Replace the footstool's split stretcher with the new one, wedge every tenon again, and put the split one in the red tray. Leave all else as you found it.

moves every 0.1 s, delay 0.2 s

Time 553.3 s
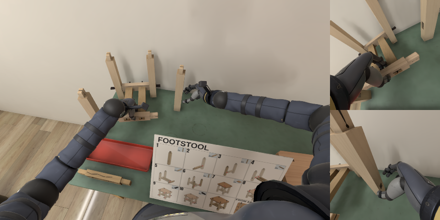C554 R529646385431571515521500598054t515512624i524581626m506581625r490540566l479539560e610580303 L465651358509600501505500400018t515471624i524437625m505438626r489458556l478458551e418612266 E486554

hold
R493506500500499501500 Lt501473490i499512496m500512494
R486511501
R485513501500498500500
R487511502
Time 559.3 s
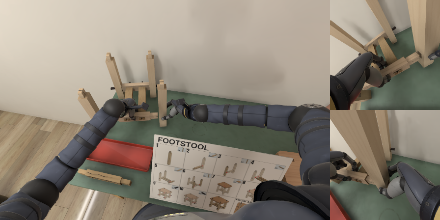C554 R500653361429570491492505600030t514523624i523568625m505568625r490543556l478542551e601585308 L465651358509600501506500400018t515471624i524438625m506438625r489458556l478458551e418612266 E486554

R494499499501500500500
R495499499
R495499499
R495499500
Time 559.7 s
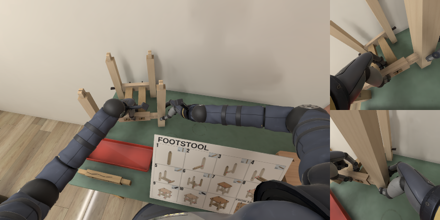C554 R498653361429570491492505600030t514523624i523568625m505568625r490543556l478542551e600587308 L465651358509600501506500400018t515471624i524438625m506438625r489458556l478458551e418612266 E486554

R495499500
R495499499
R494499499
R494499499
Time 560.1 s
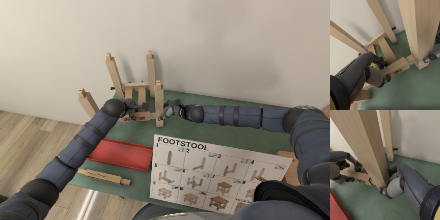C554 R496653361429570491492504600030t514523624i523568625m505568625r490543556l478542551e599588308 L465651358509600501506500400018t515471624i524438625m506438625r489458556l478458551e418612266 E486554

R495500499
R496500500
R495499499
R495499499
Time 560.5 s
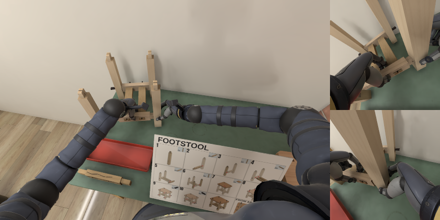C554 R494653360429570491492504600030t514523624i523568625m505568625r490543556l478542551e597588309 L465651358509600501506500400018t515471624i524438625m506438625r489458556l478458551e418612266 E486554

R494499499
R495499499
R495499499
R495499500
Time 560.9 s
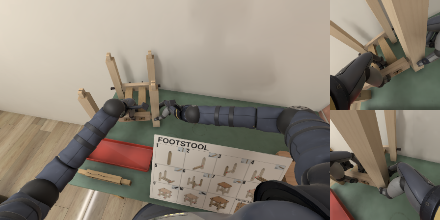C554 R491653360429570491492504600030t514523624i523568625m505568625r490543556l478542551e596589309 L465651358509600501506500400018t515471624i524438625m506438625r489458556l478458551e418612266 E486554

R496500500
hold
R499499499
hold
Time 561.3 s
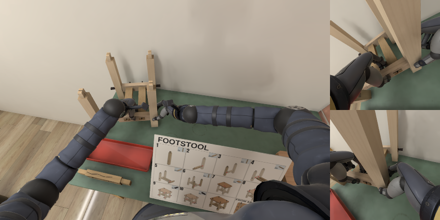C554 R489653360429570491492504600030t514523624i523568625m505568625r490543556l478542551e594590310 L465651358509600501506500400018t515471624i524438625m506438625r489458556l478458551e418612266 E486554

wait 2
Lt502482494i498508497m500508496
Lt500496499i500502499m500502499
Lt500501500i500499500m500499500
Lt500502500i501498500m500498500
Lt500503500i500496500m500496500
Lt500504500i500494500m500494500r500500501l500500501
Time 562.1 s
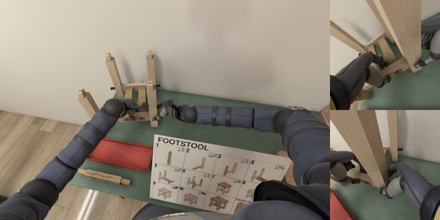C554 R489653360429570492492504600030t514523624i523568625m505568625r490543556l478542551e594590310 L465651358509600501506500400021t515473624i524437625m506437625r489458556l478458551e418612266 E486554

Lt500511500i500486500m500488500r500501502l501502503
Lt500508500i500484500r500502506l500501503
Lt500505500i500486500r500501504l501502505
Li500490500
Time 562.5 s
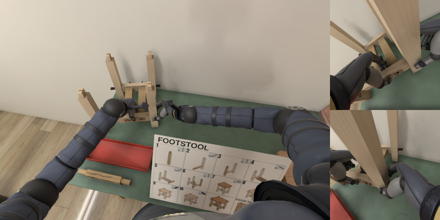C554 R489653360429570492492504600030t514523624i523568625m505568625r490543556l478542551e594590310 L465650358509600501506500400032t515478624i524432625m506430625r490458557l478459552e418612266 E486554

Rt506536486 Li500495500r500500502l500500503
Ll500500502
Li501500501r500500502
Li501501501r500500502l501500501
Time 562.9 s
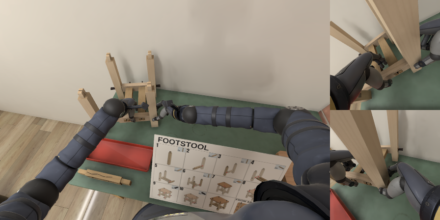C554 R489653360429570492493504600030t514523624i523568625m505568625r490543556l478542551e594590310 L465650358509600501506500400048t515483624i523418625m506424625r490459562l478460557e418612266 E486554

Li501503501r500500502l501500501
L501498499i501503500r500500502
R500497500 L501489499i501504500
R500496500 L501481499i501504500l500500501
L500477499i501503500
R500498500 L499477500i500502500
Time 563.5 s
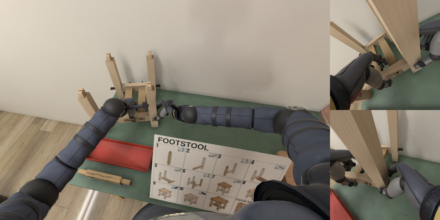C554 R489653360429570492492504600030t514523624i523568625m505568625r490543556l478542551e594590310 L465649358509600501506500400046t515483624i523421626m506424625r490459565l479461559e418612266 E486554

L499477500
L500480500
L500488500
hold
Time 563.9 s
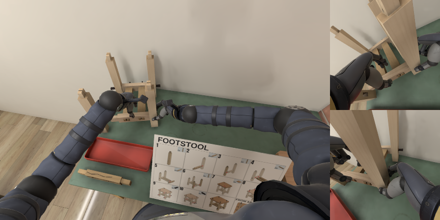C554 R489652360429570492492504600030t514523624i523568626m505568625r490543556l478542551e594590310 L466639358509600501505500400045t515483624i524424626m506423625r490459566l478461560e417610268 E486554

L500500499
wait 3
L500499498
L500498498
L500498498
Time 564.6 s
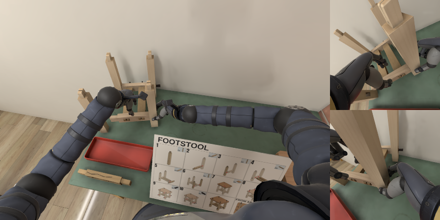C554 R489652360429570492492504600030t514523624i523568626m505568625r490543556l478542551e594590310 L466636358509600501505500400045t515483624i524424626m506423625r490459566l478461560e417609269 E486554

hold
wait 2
Lt500502500i499497500m500499500r500501501
Lt500509502i499488502m500493501r500502510l500501501
Lt500520501i498479501m499482501r499493535l501502521
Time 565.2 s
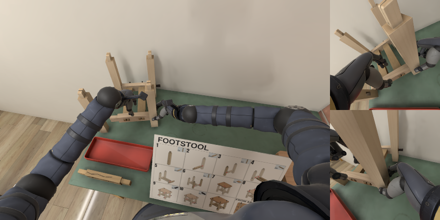C554 R489652360429570492492504600030t514523624i523568626m505568625r490543556l478542551e594590310 L466636357509600501505500400045t515483624i524424626m506423625r490459566l478461560e417609269 E486554

Lt500524499i498479499m498477501r498467552l498483544
Lt500520497i498483497m498478499r498440544l494446544
Li499490497r499445522l492435522
Lr500464504l495455500
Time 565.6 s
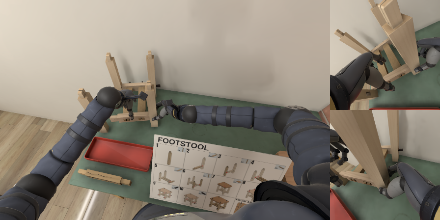C554 R489652360429570492492504600030t514523624i523568626m505568625r490543556l478542551e594590310 L466636357509600501505500400087t515505625i522402626m505404627r488444611l479457594e417609269 E486554

Lr500484498l500484495
L500500499t500498501i500501501m500502500r500499499l500501501
L497500488500501497500t500490501i500508500m500510500r500509499l500511504
L494501474500503493500t500489501i500509500m500512500r500511500l500510504
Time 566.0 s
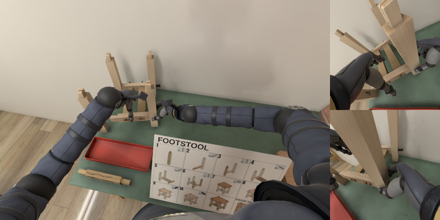C554 R489652360429570492492504600030t514523624i523568626m505568625r490543556l478542551e594590310 L466636357509600501505500400096t515512623i521398626m504394625r488396622l473402605e417609269 E486554

L489503462499504488500t500487501i500510500m500511500r500511500l500511502
L484506455498505485500i500510500m500512500r500511500l500502500
L479509454497504483500i500510500m500512500r500511500e464501449
L474512456495503482500t500497498i500508500m500506500r500504500l500500499
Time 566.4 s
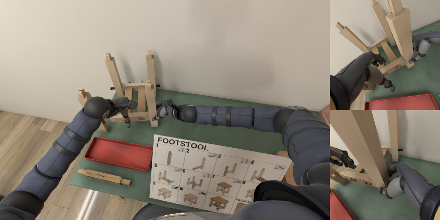C554 R489652360429570491492504600030t514523624i523568626m505568625r490543556l478542551e594590310 L463637346521598499501499400076t515499627i521409626m504407625r488408622l473415610e410612260 E486554

L467514461495502481500t500493499i500503500m500505500r500504500
L460514465496501481500t500499500m500502500
L453513472497498483500t500489500i500507499m500506499
L448512480498495484500t500496500i500501500m500501500
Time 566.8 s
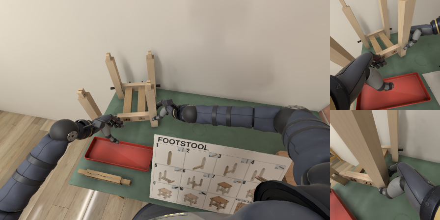C554 R489652360429570491492504600030t514523624i523568626m505568625r490543556l478542551e594590310 L452641327546589493496494400060t515492624i521418626m504417626r488417622l473416609e395610238 E486554

L445510490499492486500t501488499i500504499m500503499
L444508499500491487500t500501500i500497500m500498500
L447508511501492486500t500502500
L451508522502492485500
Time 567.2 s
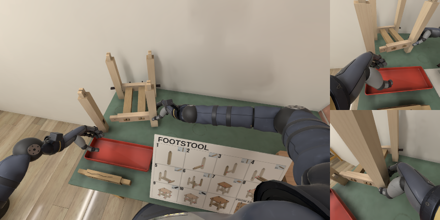C554 R489652360429570492492504600030t514523624i523568626m505568625r490543556l478542551e594590310 L430646321564576496502492400048t515484624i521421625m504420625r488418622l473416609e385602221 E486554

L463507535503495484500
L476507543504498484500
L490505544505500485500
L500504539504502488500
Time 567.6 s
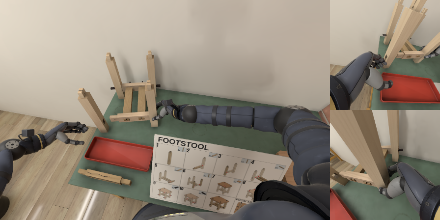C554 R489652360429570492492504600030t514523624i523568626m505568625r490543556l478542551e594590310 L412648332580559504510494401054t515488624i521419625m504418625r488418622l473416609e388605227 E486554

L505503531504502491500
L505503524503502494500
L503502514502501496500
hold
